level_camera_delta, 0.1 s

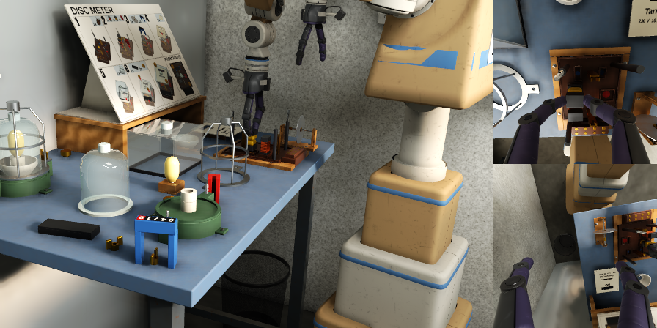R 195 178 1548, 0 100 0, -55 0 -83, 126, tips 0 -74 146, 0 74 147. L 33 336 1315, -1 100 0, 37 0 93, 23, tips 0 20 145, 0 -19 146. Base. Camera 413, 2 31 95, 100 -5 0

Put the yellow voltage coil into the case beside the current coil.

R500500500 L502504500500500500485t500488496i500517494
